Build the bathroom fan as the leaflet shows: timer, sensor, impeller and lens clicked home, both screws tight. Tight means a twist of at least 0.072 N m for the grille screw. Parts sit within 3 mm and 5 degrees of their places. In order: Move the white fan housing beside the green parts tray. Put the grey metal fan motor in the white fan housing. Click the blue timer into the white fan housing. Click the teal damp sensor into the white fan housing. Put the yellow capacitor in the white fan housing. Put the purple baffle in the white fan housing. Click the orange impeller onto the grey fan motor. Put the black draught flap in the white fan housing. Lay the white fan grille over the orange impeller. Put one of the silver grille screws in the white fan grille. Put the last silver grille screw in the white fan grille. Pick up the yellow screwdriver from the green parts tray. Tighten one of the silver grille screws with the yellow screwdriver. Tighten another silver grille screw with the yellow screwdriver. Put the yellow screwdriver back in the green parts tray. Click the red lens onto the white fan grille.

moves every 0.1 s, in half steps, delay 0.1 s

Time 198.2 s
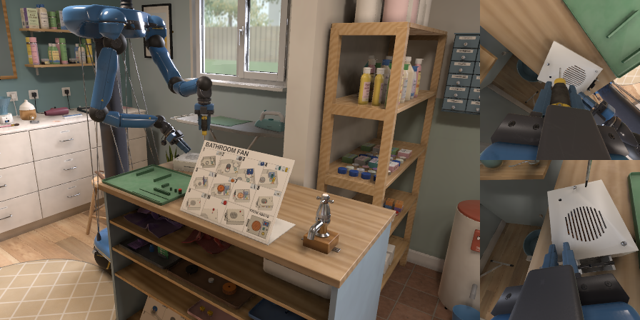C517 R431642741572565477470500405014e318587720 L461604712499600500400499496032e415550776

L532508500499490497500
L513508499
L505504498500498500500
L501502498
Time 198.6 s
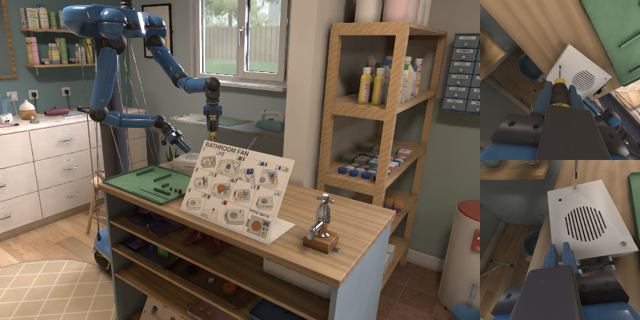C517 R431642741572565478470500405014e318587720 L467606712500600500401500490032e418547775

hold
hold
L500500500
hold
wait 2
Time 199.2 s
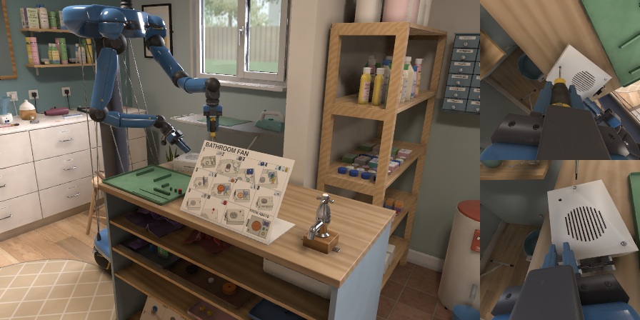C517 R431642741572565478470500405014e318587720 L467606712500600500401500489032e418547775

hold
L503500499
hold
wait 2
L501510503
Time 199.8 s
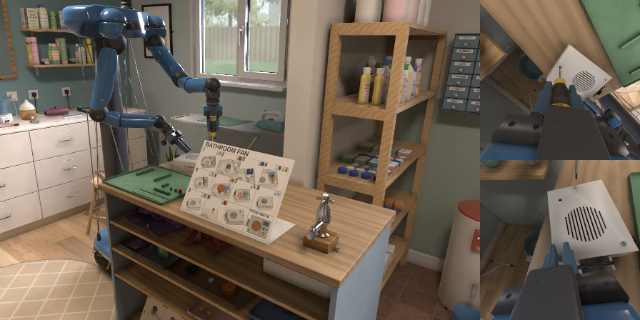C517 R431642741572565478470500405014e318587720 L467606712500600500401500489032e418547775

L502518507
L502516505
L502510501
L500508500
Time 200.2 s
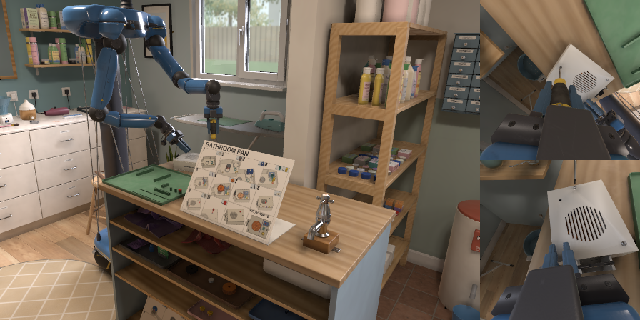C517 R431642741572565478470500405014e318587720 L468609713500600500401500489032e418547775

L500506500
L500508500
L500508500
hold
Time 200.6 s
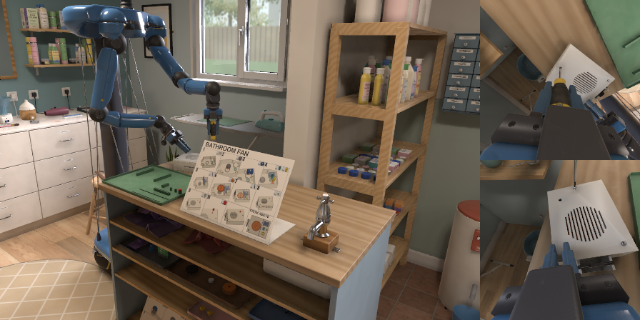C517 R431642741572565478470500405014e318587720 L467611713500600500401500489032e418547775

hold
L504506500500516500500
L503508499500536500500
L501508498501562498500
L501508498501586498500
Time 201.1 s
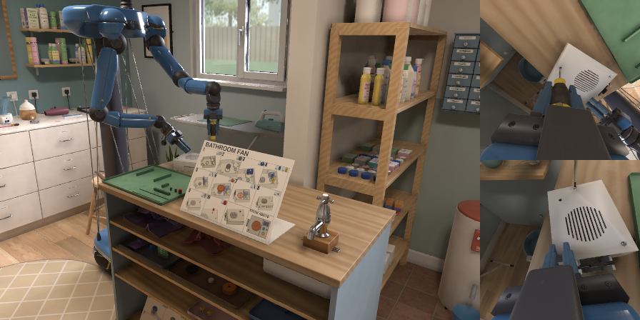C517 R431642741572565477470500405014e318587720 L467611713499600500400499508032e418546775

L501508498501596498500
L504508501498598499500
L504508501498600499500
L503508497500600500500
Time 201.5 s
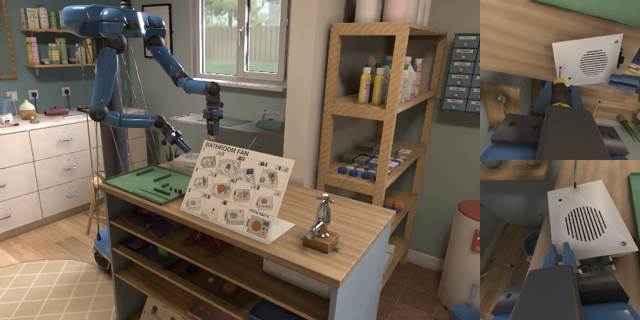C517 R431642741572565478470500405014e318587720 L468611713499600500431500572032e418547775

L501508496501598498500
L501506498499592497500
L501506498499558497500
hold
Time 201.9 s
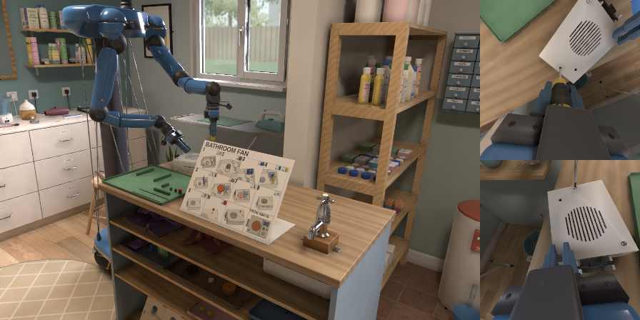C517 R431642741572565478470500405014e318587720 L467611713500600500492500600032e418546775

hold
hold
hold
L503502497500496500500
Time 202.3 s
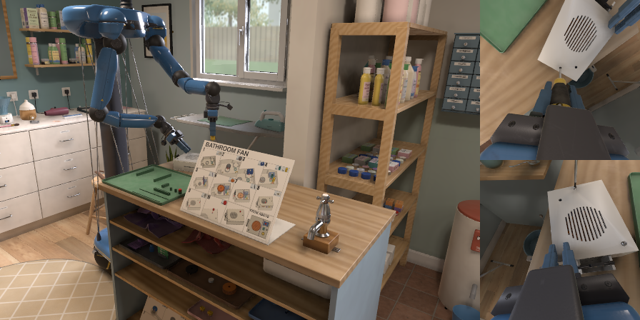C517 R431642741572565478470500405014e318587720 L467611713500600500496500600032e418546775

L503496497500490500500
L502496501498484499500
L502496501498472499500
L501500503498440499500
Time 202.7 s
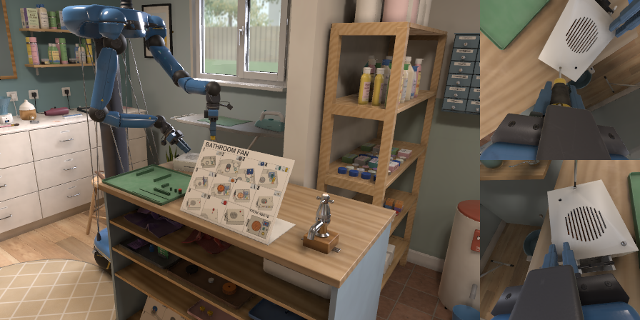C517 R431642740572565478470500405014e318587720 L468611713500600500486500599032e418547775

L503498499500410500500
L502500501500396500500
L502500501500394500500
L500500500500394500500
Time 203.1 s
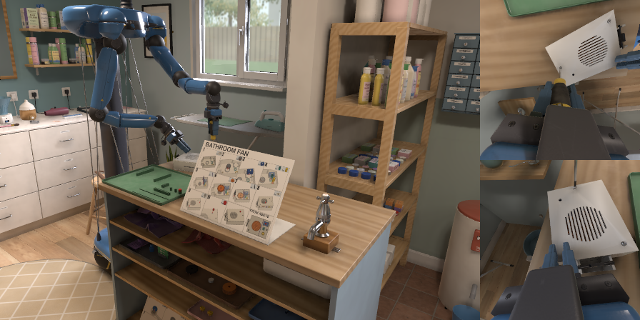C517 R431642741572565478470500405014e318587720 L468610713500600499427500568032e418548776

L500500500500394500500
L497500501500394500500
L497500501500394500500
L498500499500394500500
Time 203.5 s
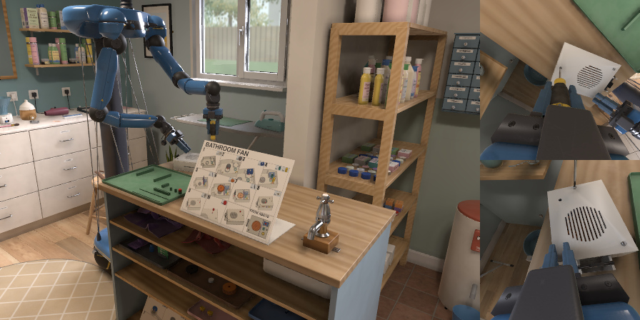C517 R431642741572565478470500405014e318587720 L467610713500600500400500494032e418549776

L500500500499394502500
L500500500499394502500
L499500497500394500500
L499500497500394500500
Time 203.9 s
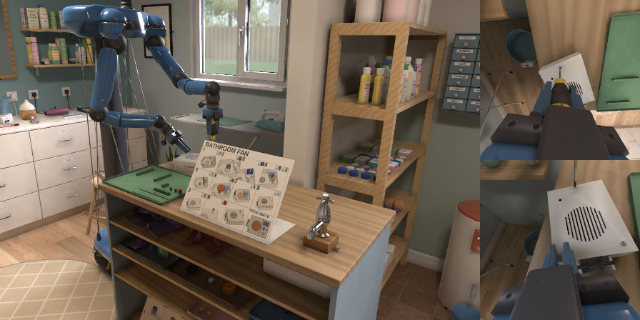C517 R431642741572565478470500405014e318587720 L467611713500600500436500423032e417548776

L499500497500394500500
L503500499499392502500
L503500499499392502500
L501500496500394500500
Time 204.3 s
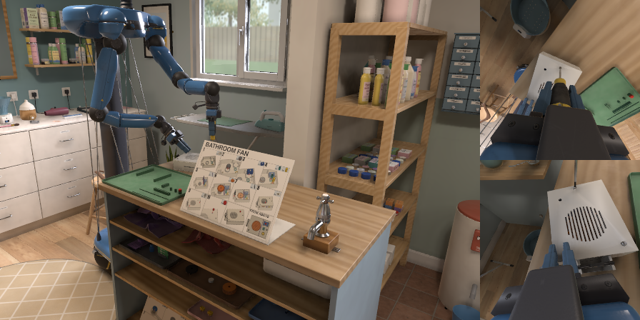C517 R431642741572565478470500405014e318587720 L467611713500600500512500401032e418548775

L499500497500394500500
L498498499498394499500
L502500501497394501500
L503500499499394502500
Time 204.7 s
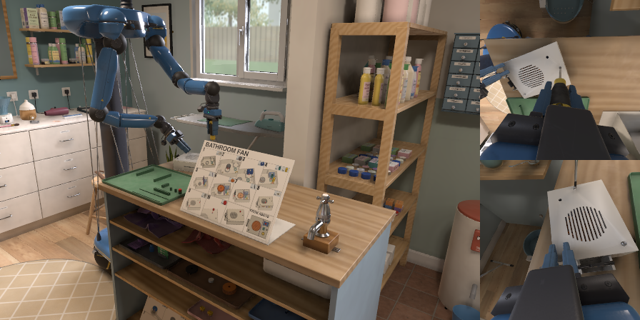C517 R431642741572565478470500405014e318587720 L467610712500600500580499440032e418548776

L501500496500394500500
L501500498500394500500
L501502498500400500500
L501506498500438500500
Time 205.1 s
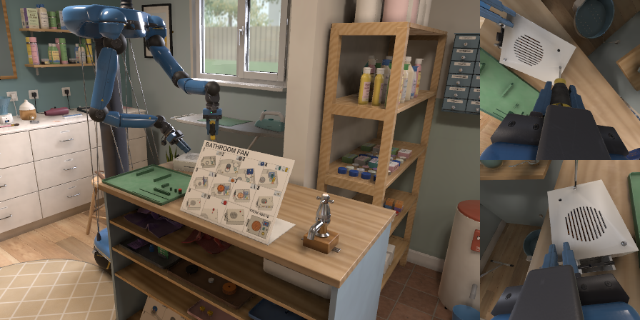C517 R431642741572565478470500405014e318587720 L467610712500600500599500517032e418547775

L501510498500486500500
L502510501497544501500
L500508500497590501500
L498508499498608499500
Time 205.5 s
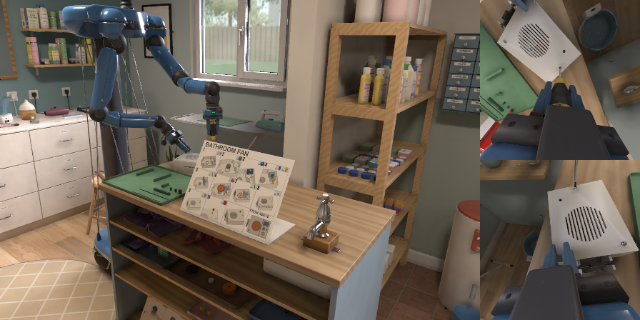C517 R431642741572565477470500405014e318587720 L467611713500600500599500511032e418547775

L499506497500610500500
L501506498499612502500
L499506502497612501500
L499506502497612501500
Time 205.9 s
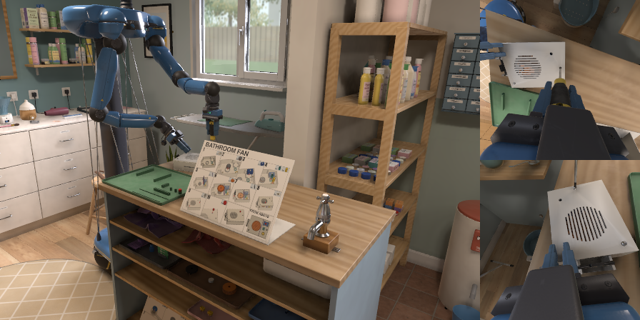C517 R431642741572565477470500405014e318587720 L467611713500600500575500434032e418548775

L498506499500612500500
L498506499500612500500
L502506501499612502500
L502506501499610502500
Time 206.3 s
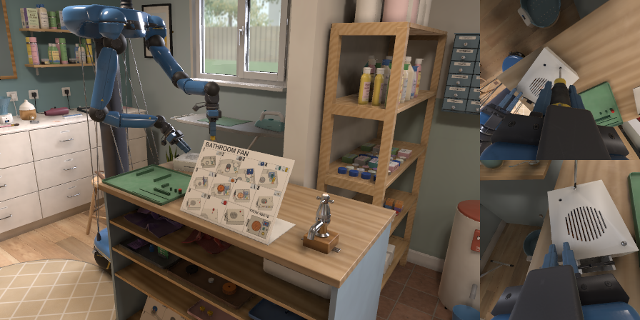C517 R431642741572565477470500405014e318587720 L467611713501600500501500400032e418548775

L500506500500610500500
L500506500500612500500
L500506500500612500500
L504506501499612502500
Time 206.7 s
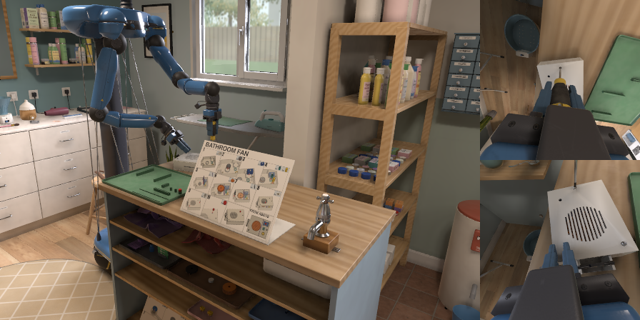C517 R431642741572565477470500405014e318587720 L467611713500600500427500432032e418548776

L500506500500612500500
L503506499500612500500
L503506499500612500500
L503506499500612500500
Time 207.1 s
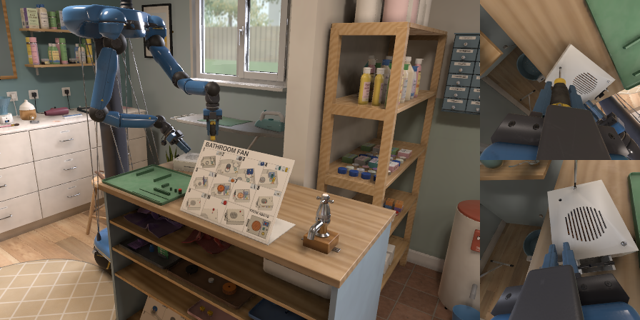C517 R431642741572565477470500405014e318587720 L467611713500600500400500509032e418547775

L503506499500612500500
L503506499500612500500
L502506501498612499500
L501506498498612499500
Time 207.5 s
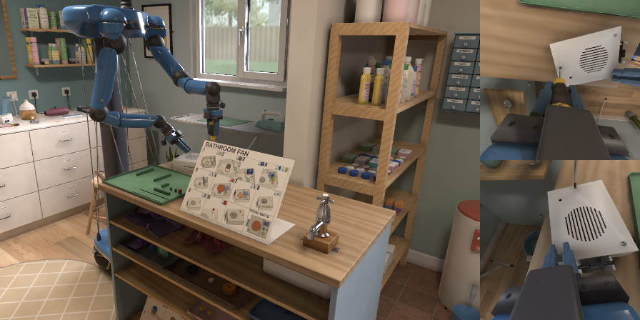C517 R431642741572565477470500405014e318587720 L467611713500600500440500580032e418547775

L503506499498602499500
L501506496500564500500
L501506496500524500500
hold
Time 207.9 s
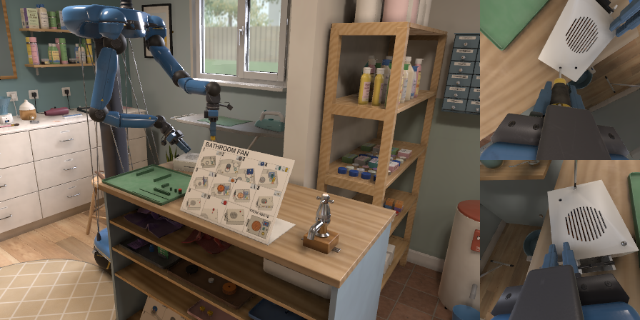C517 R431642741572565477470500405014e318587720 L468611712500600500495500600032e419545774

L502506501498502499500
hold
hold
L502500501498496499500
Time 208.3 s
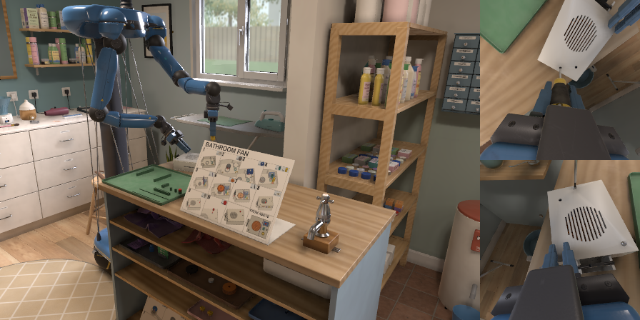C517 R431642741572565477470500405014e318587720 L468611713500600500496500600032e419546775

L502496501498490499500
L503496499500484500500
L503498499500472500500
L499500497501440498500
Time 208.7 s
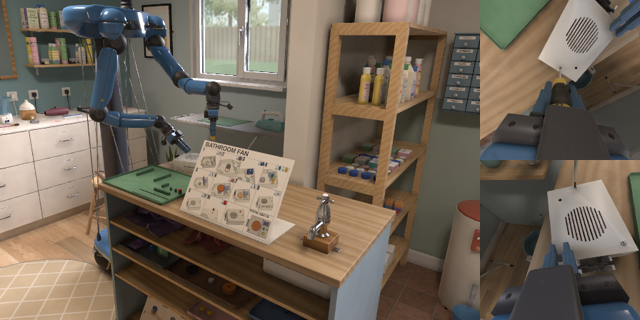C517 R431642741572565478470500405014e318587720 L468611713499600500486500599032e418547775

L498500499501410498500
L502500501500398500500
L503500503499394502500
L499500502500392500500
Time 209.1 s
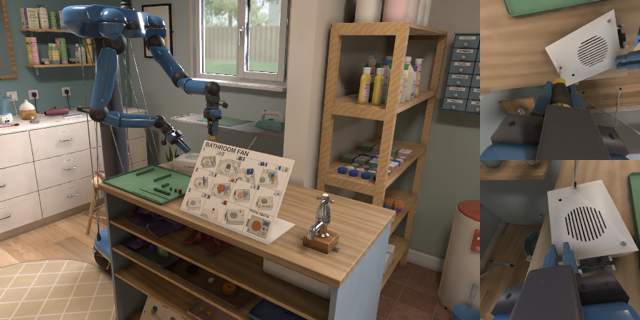C517 R431642741572565478470500405014e318587720 L468611713500600500427500568032e418547775

L497500501500394500500
L498500499500394500500
L498500499500394500500
L498500499500394500500
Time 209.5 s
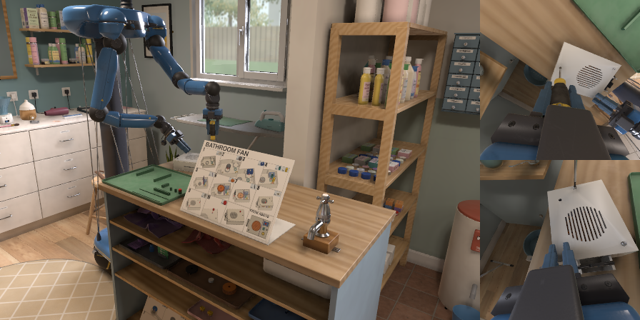C517 R431642741572565478470500405014e318587720 L467611713500600500400500494032e417548776

L502500501499394502500
L502500501499394502500
L498498499500394500500
L498498499500394500500
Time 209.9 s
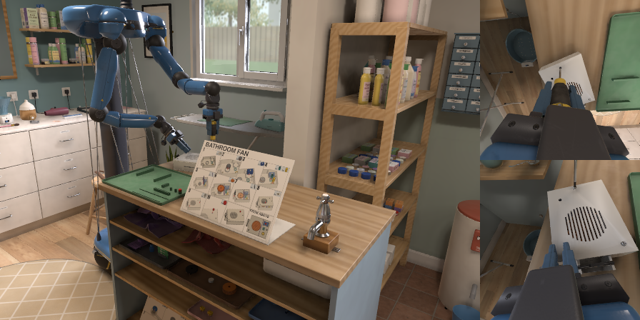C517 R431642741572565478470500405014e318587720 L467611713500600500436500423032e417548776

L499500497500392500500
L503500499499392502500
L503500499499394502500
L501500498500394500500
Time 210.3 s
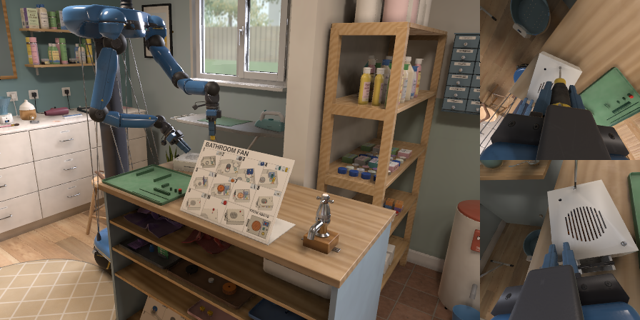C517 R431642741572565478470500405014e318587720 L467611713500600500512500401032e418548776

L499500497500394500500
L501500498500394500500
L501500498500394500500
L501500496500394500500
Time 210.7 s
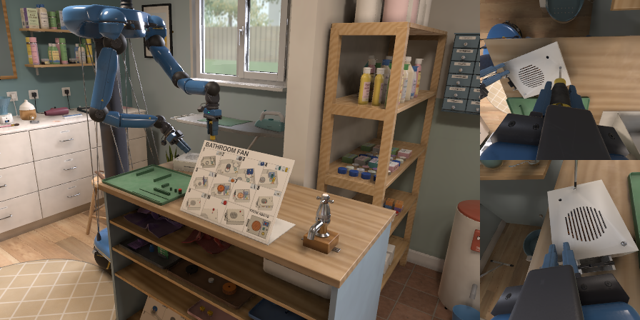C517 R431642741572565478470500405014e318587720 L467611712500600500580500440032e418547775

L501500496500394500500
L501500498498394499500
L500500500498400499500
L502506501497438501500
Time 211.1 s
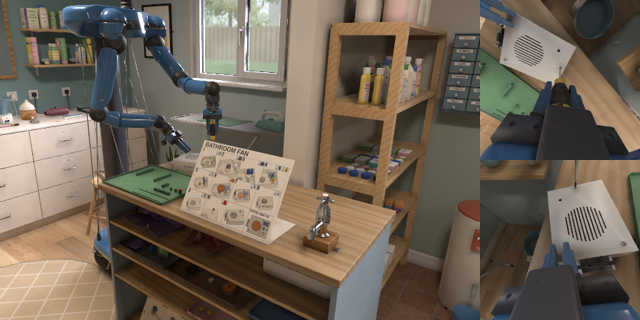C517 R431642741572565478470500405014e318587720 L467611712500600500599500517032e418547775

L503510499499488502500
L499510497500544500500
L498508499498588499500
L498508499498608499500
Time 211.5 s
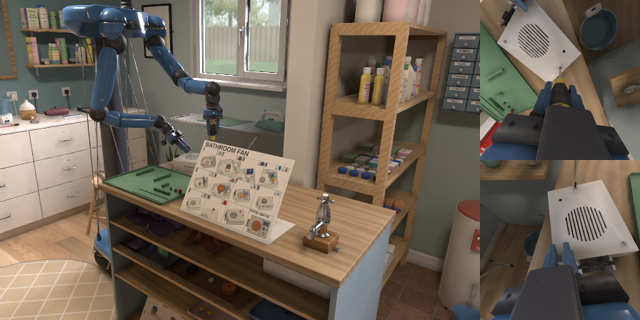C517 R431642741572565477470500405014e318587721 L467611712501600500599499511032e418547775

L501506498499610502500
L500506500499610502500
L500506500499612502500
L500506500499612502500
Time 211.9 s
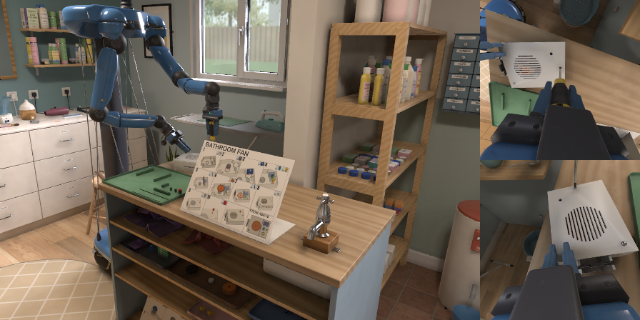C517 R431642741572565477470500405014e318587720 L467611713500600500575500434032e418547775

L498506499500612500500
L497506501498612499500
L500506500499612502500
L501506503499612502500
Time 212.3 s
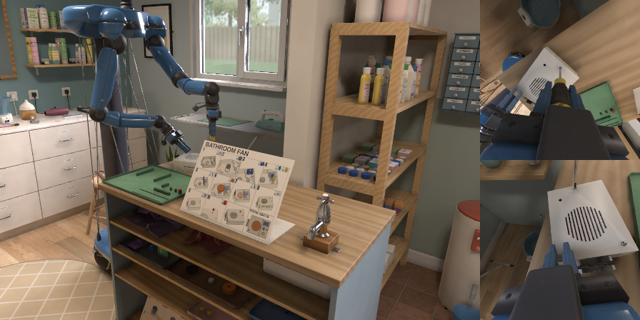C517 R431642741572565478470500405014e318587720 L467611713501600500501500400032e417548775

L502506501499612502500
L499506502500610500500
L502506501500610500500
L502506501500612500500
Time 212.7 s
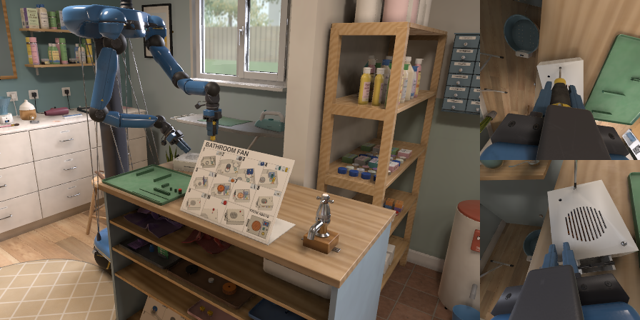C517 R431642741572565477470500405014e318587720 L467611713501600499427500432032e417549776

L503506499502612501500
L502506501500612500500
L503506499500612500500
L503506499500610500500
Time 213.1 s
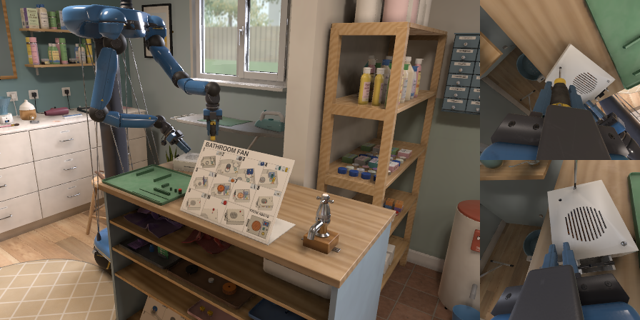C517 R431642741572565477470500405014e318587720 L467611713500600499400500510032e418548775

L503506499500610500500
L503506497500612500500
L501506496500612500500
L501506498498610499500
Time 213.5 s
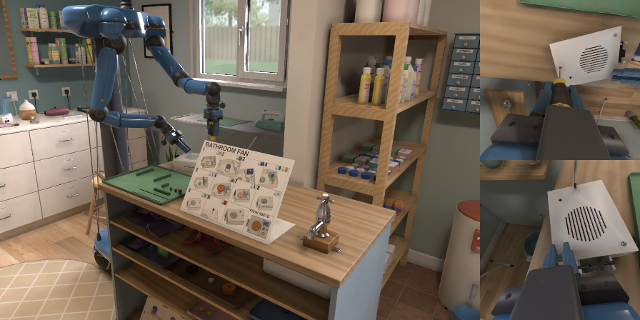C517 R431642741572565477470500405014e318587720 L468611713499600500441499580032e419546775

L501506498498602499500
L500506500498566499500
hold
hold
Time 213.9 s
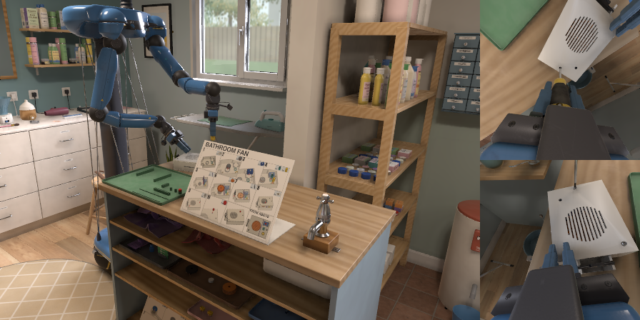C517 R431642741572565478470500405014e318587720 L467611713500600500496500600032e418547775

hold
L501500498500496500500
L501496498500492500500
L501496498500484500500
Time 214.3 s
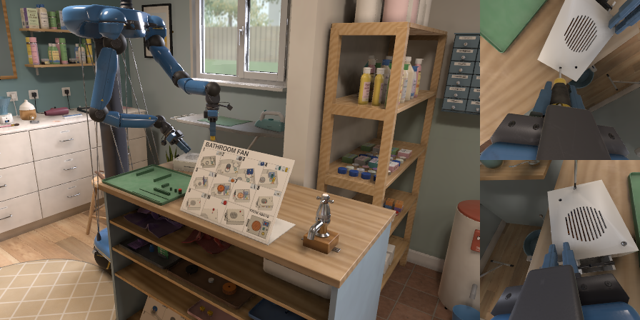C517 R431642741572565478470500405014e318587720 L467611713500600500494500600032e418547775

L501498498500472500500
L502498501498440499500
L502498501498410499500
L503500503499396502500
